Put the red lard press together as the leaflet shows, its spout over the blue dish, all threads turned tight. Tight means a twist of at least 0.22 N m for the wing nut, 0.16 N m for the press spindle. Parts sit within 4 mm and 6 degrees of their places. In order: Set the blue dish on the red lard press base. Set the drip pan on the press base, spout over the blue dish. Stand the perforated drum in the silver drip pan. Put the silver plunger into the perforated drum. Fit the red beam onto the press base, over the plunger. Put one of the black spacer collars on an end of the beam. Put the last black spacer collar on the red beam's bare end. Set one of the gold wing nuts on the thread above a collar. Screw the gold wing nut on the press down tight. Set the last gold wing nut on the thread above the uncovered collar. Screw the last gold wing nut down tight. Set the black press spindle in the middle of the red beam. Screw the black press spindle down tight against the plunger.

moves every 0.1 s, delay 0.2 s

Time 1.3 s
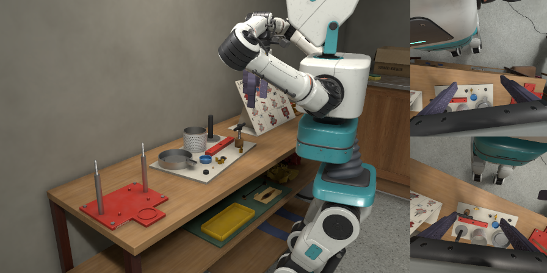C521 R546587609500600500458500409128e593532667 L544584550500600500458500409128e520531480

hold
R500497500 L500497500
R500490500e500491500 L500490500e500491500
R500483500e500482500 L500483500e500482500
R500481500e500479500 L500481500e500479500
R500485500e500483501 L500485500e499483500
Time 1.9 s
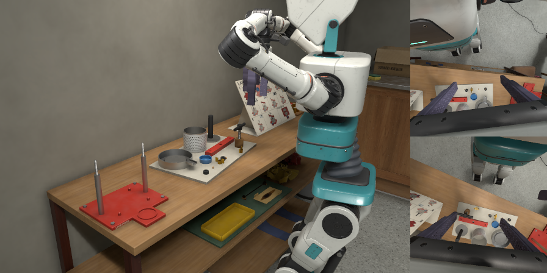C521 R546583609500600500458500409128e593528667 L544580550500600500458500409128e521527480

R500492500 L500492500e499491500
hold
hold
hold
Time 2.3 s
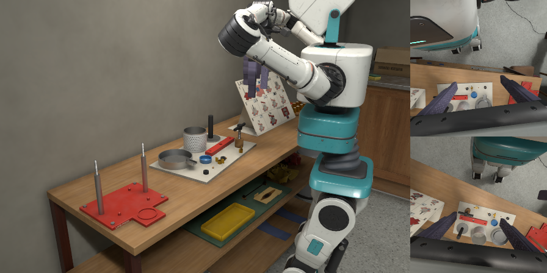C521 R546579609500600500458500409128e593523667 L544576550500600500458500409128e520522480

hold
R505499508 L491503500500497500490
R511500517 L481508500500494500460
R515500525 L471512501500488500500
R519500531 L464514502500483500460
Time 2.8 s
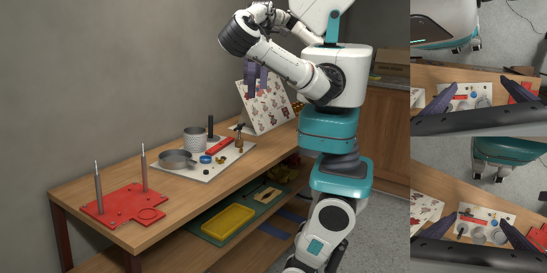C521 R548579612500600500458500409128e596524670 L541577550500600500461500408128e520524479

R521500533 L463514501500483500460e498509494
R520500532 L467513501500486501469
R518500529e528508514 L475509501500490501500
R515500524e523506510 L483507500500494501500
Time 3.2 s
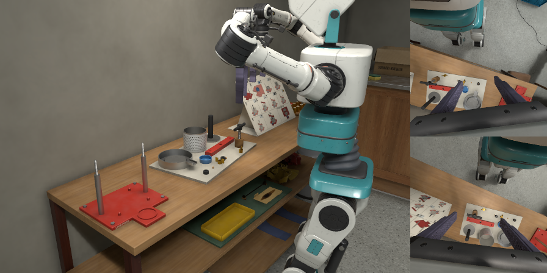C521 R556579625500600500458499409128e609529679 L526583550501600500483500401075e518529476

R510500517e515505507 L491504500500497501500
R506500510 L497501500
R503500504
hold
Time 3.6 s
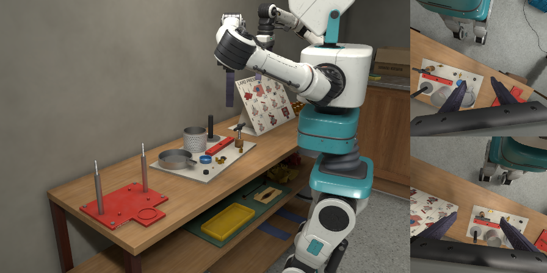C521 R562579635500600500458500409128e616532683 L520586550500600500491500400072e518530476

hold
B500500499
B500500491
R500500501 B500500476
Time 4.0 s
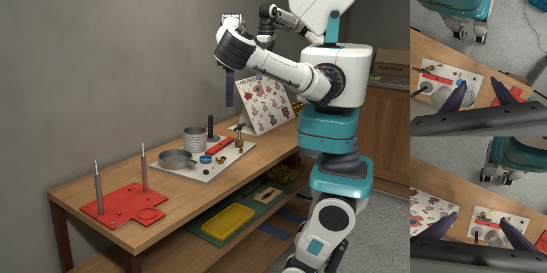C521 R562579635500600500458500409128e617532683 L520586550500600500491500400072e518530476

B500500460
L501500502 B500500447
R501500501 B500500438
L500500501 B500500434
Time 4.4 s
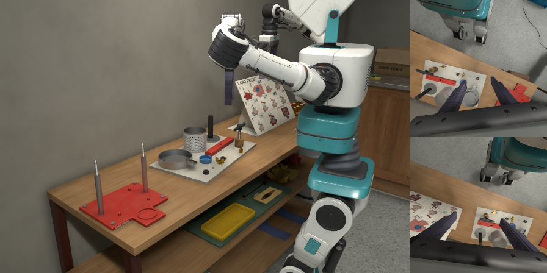C521 R570579640500600500450500414128e631532683 L520586559500600500482500402072e510530488

R501500500 B500500434
B500500439
B500500448
B500500461
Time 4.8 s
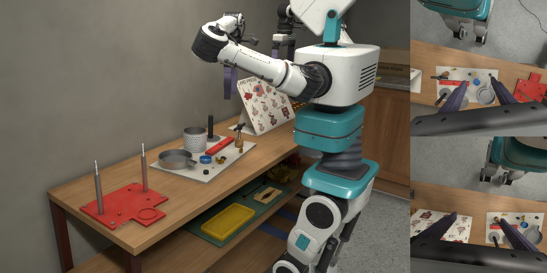C521 R589579649500600500433500425128e657532678 L524586580500600500463500407072e499530512

R499500499 B500500476
L499500499
R498500499 L499500498
hold
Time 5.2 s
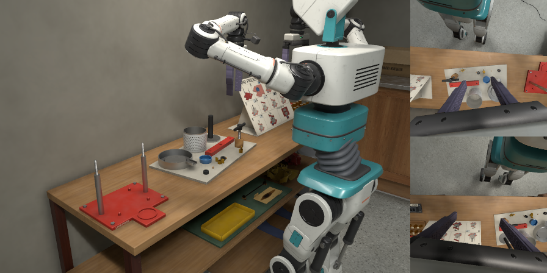C521 R599579652500600500426500433128e667532675 L527586590500600500453500412072e496530522

hold
R501500501
hold
hold
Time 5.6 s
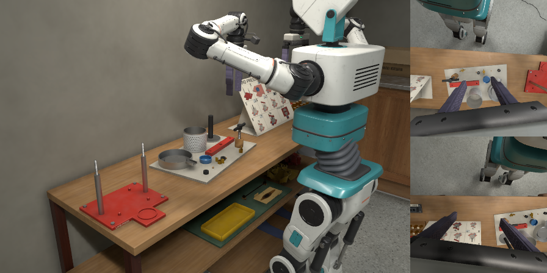C521 R598579651500600500426500433128e667532675 L527586589500600500454500411072e496530521

L496509500500498500500
L491520501500496500500
L485532501500493500500
L481540501500489500500
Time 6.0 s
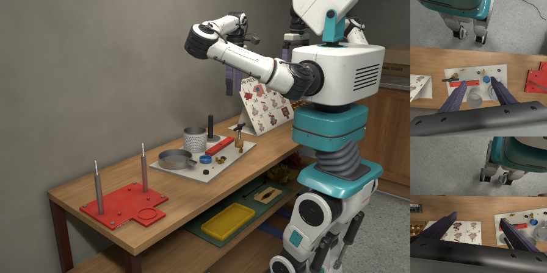C521 R598579651500600500426500433128e667532675 L525588589500600500455500410072e495532521

L480544501500486500500
L479546502500484500500e495517495
L478546502500483500500e496516496
L478546502501482500500e497517498
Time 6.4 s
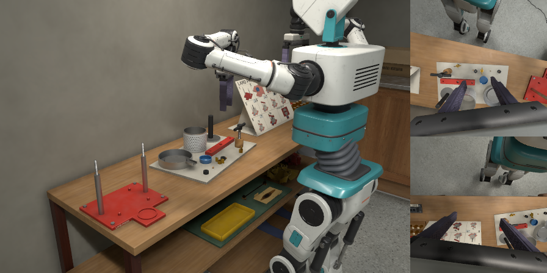C521 R598579651500600500426500433128e667532675 L517606590500600500472500404072e492541519

L479546502501482501500
L479545501500483501500
L480545501500484500500
L482543502501486500500
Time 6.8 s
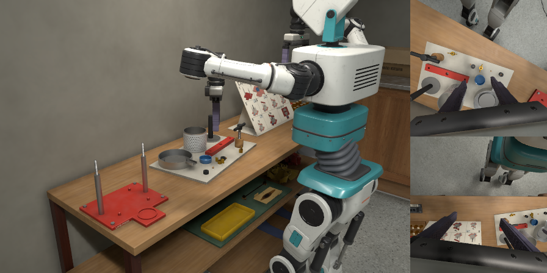C521 R598579651500600500426500433128e667532675 L508627590500600500499500400072e491549518

L487537502501490501500
L492530501500493501500
L496521500500496500500
L498513500501498500500
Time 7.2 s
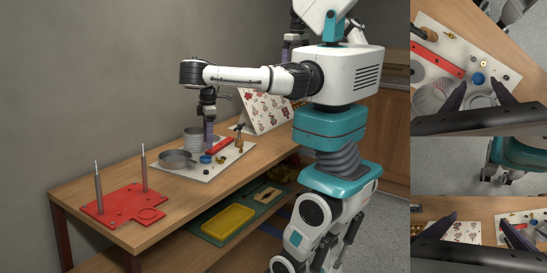C521 R598579651500600500426500433128e667532675 L501645591500600500518500402072e490556520

L499506500
hold
hold
hold
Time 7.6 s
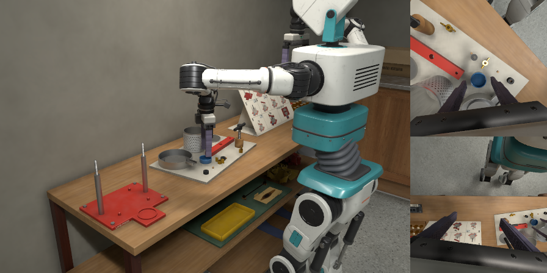C521 R598579651500600500426500433128e667532675 L500650591500600500521500402072e490558521

hold
L499507500
L498514500e500502504
L498517500
L499515501
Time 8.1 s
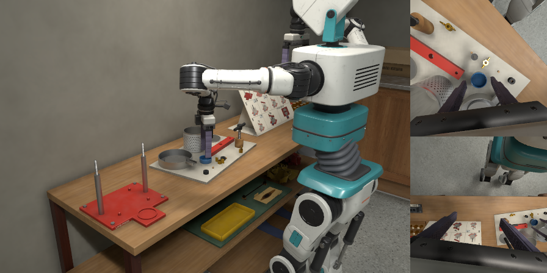C521 R598579651500600500426500433128e667532675 L499653591500600500521500402072e490558521

L501512500
L500508500
hold
L500501500
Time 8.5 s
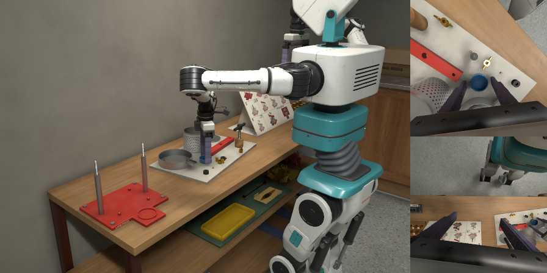C521 R598579651500600500426500433128e667532675 L499658591500600500521500402072e490560523

L500500500500500500460
L500500500500500500460
L500500500500500500460
hold
L500500500500500500460
L500500500500500500490
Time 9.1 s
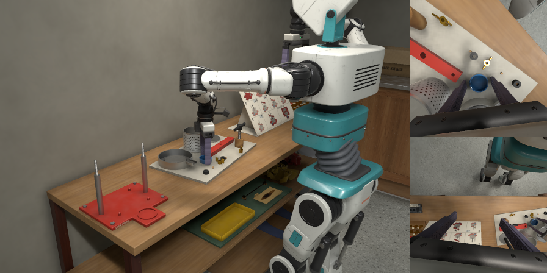C521 R598579651500600500426500433128e667532675 L499659591500600500521500402053e490561523

L500500500500500500490
L500500500500500500490
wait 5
L500489500
L500477499500499500500
L498468495500498500500
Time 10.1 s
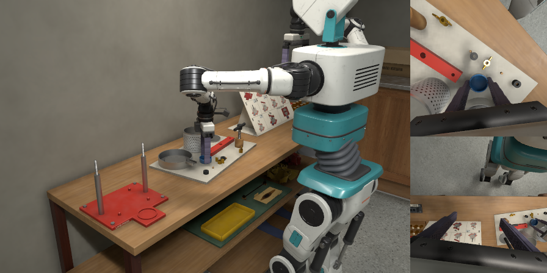C521 R598579651500600500426500433128e667532675 L499657591500600500521500402052e490560522

L496465490500497500500
L490473479499493500500
L484485466499489500500
L480493458500486500500
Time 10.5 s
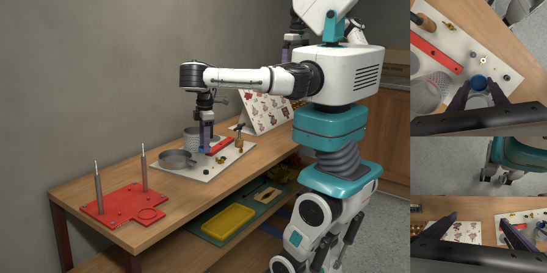C521 R598579651500600500426500433128e667532675 L497644586500600500527500404052e490555514

L478497453500484500500e511502454
L478498451499481500500
L478498451499479500500
L477498452500478500500
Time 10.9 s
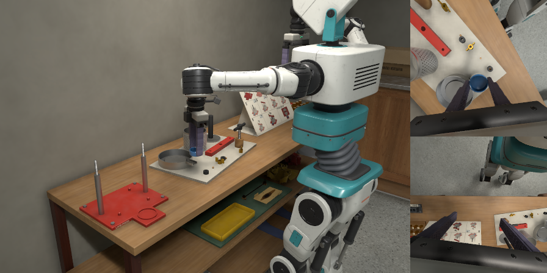C521 R598579651500600500426500433128e667531675 L487641566500600500550500413052e495556493

L477498452500477500500
L477498451499477500500
L477498451499477500500e523510470
L478499452499476500500e523511473
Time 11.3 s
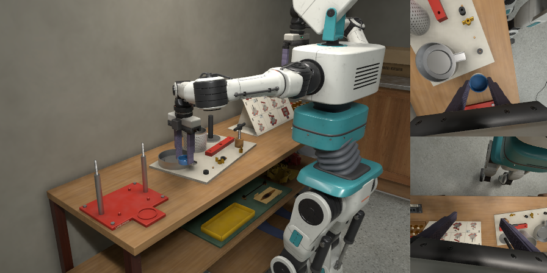C521 R598579651500600500426500433128e667531675 L477640544500600501577500436052e505559475

L478499452499476500500e522510478
L477500451499477500500
L477501451500479500500
L478501452500480501500
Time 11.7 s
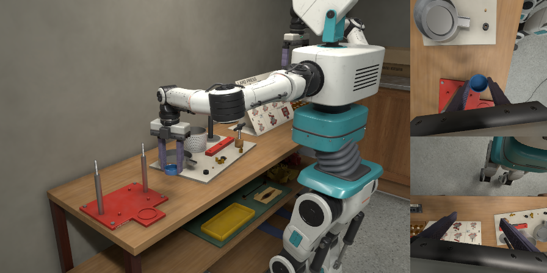C521 R598579651500600500426500433128e667532675 L467640522501600500595500468052e515564465

L478501452499481501500
L478504454499483500500e507505495
L480509458499486500500e503505498
L485517469499490501500
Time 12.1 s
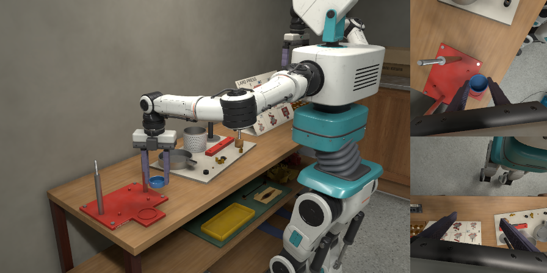C521 R598579651500600500426500433128e667532675 L458641501501600501600499496052e520566460

L491523481499493501500
L496520491
L498513497
L499506499
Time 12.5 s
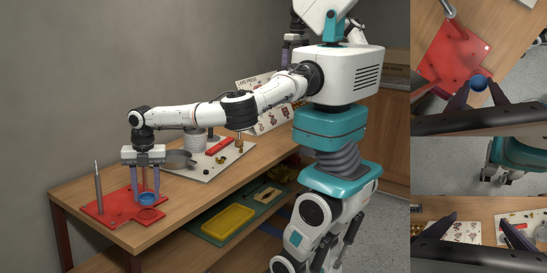C521 R598579651500600500426500433128e667532675 L453650491500600500600500508052e520566461

L500502500
hold
hold
hold
hold
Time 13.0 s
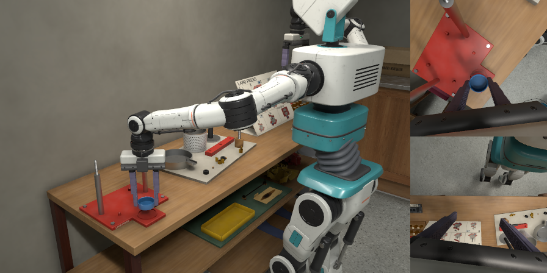C521 R598579651500600500426500433128e667532675 L453651491500600500600500508052e519565461

hold
L500504500
L501508500
L501509501
L501508501
L501508500
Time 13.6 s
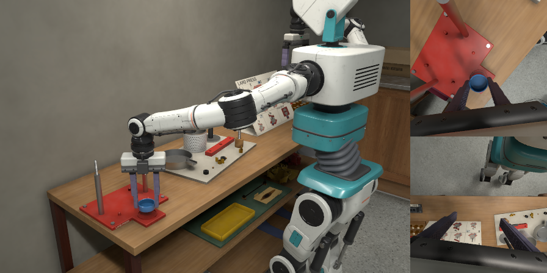C521 R598579651500600500426500433128e667532675 L453654491500600500600500508052e519565461

L500509499
L500509499
L500507500
L500504501
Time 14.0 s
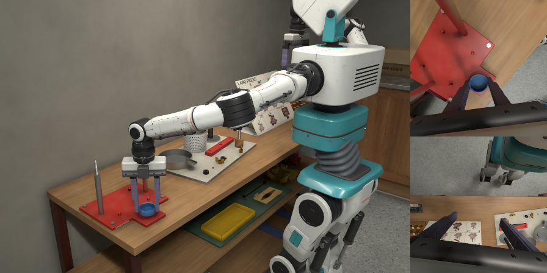C521 R598579651500600500426500433128e667532675 L454658491500600500600500508052e518565462

hold
L500500500
hold
L500500500500499500520
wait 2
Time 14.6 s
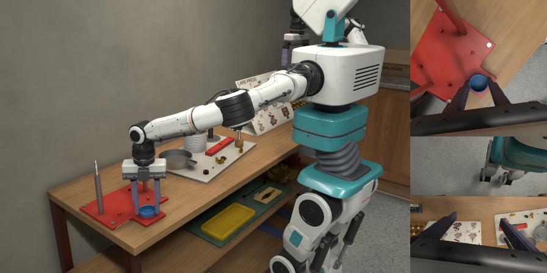C521 R598579651500600500426500433128e667532675 L454659491500600500600500508052e518565462

hold
hold
hold
L500498500
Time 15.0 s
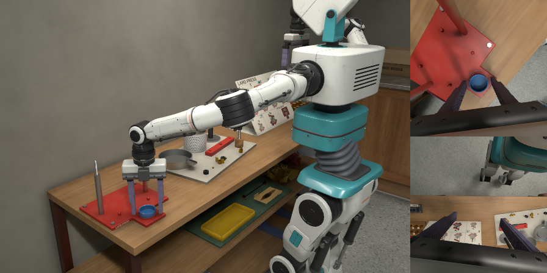C521 R598579651500600500426500433128e667532675 L454659491500600500600500509072e518565462

L500489500
L501479501500500500492
L506467503e512505491
L512460506500501500472e514507490
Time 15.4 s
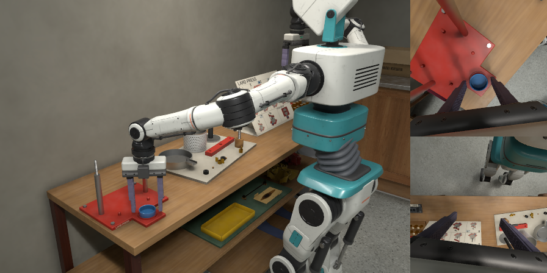C521 R598579651500600500426500433128e667532675 L454654491500600500600500508072e519565461

L523461511e518507488
L532466516500500500476
L537470519500500499500
L538471519500501499496
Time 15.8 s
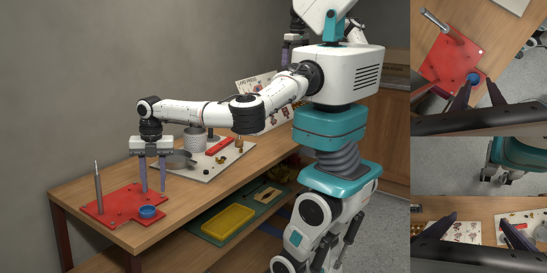C521 R598579651500600500426500433128e667532675 L463637496499600500600501508024e527568456

L535475518e512506494
L531479515
L524484512
L517489509
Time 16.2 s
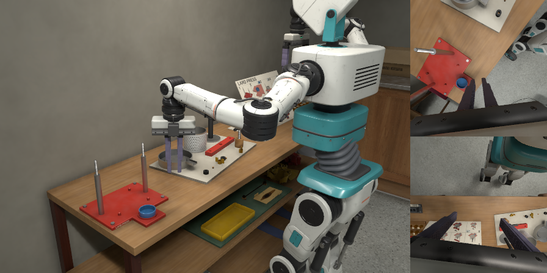C521 R598579651500600500426500433128e667532675 L478626504498600500600502507020e533570453

L508495505
hold
hold
hold
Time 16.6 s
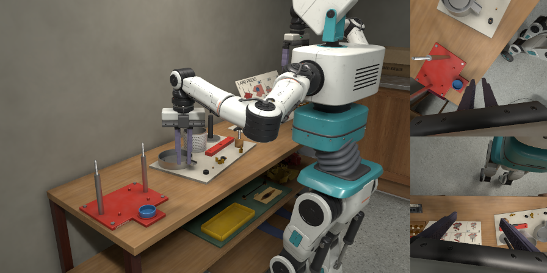C521 R598579651500600500426500433128e667532675 L482623506499600500600501507020e533570453

L501500500 B500500498
B499500493
B498500486
B497500479
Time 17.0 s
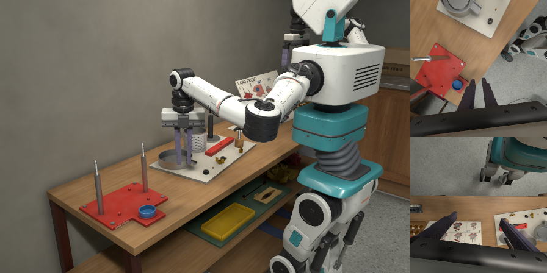C521 R600579652500600500425500434128e668532674 L482623508500600500600500505020e533570453

L499500501 B496500472
B496500464
R501500500 B495500457
B494500451
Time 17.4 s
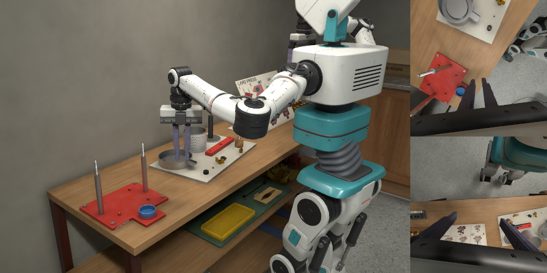C521 R609579652500600500420500440128e679532669 L480623518500600500600500497020e525570460

L501499500500501500500 B493501446
B493501441
B492500436
L500500501 B491500431
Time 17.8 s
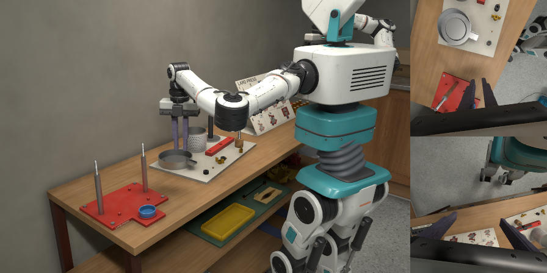C521 R627579650500600500411500454128e699532655 L478623540500600500598500480020e513569475

R501500500 L500500501 B491501427
B491501424
B490501422
B490501420
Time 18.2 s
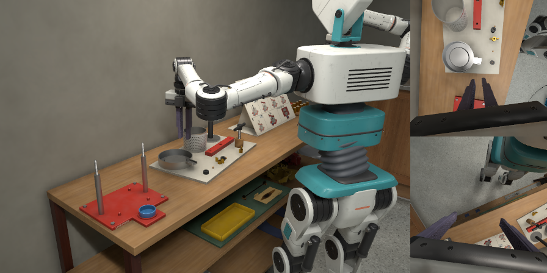C521 R651579643500600500403500475128e723532632 L481623569500600500591500459020e500569498

B490500419
B490500419
B490501419
B490501419
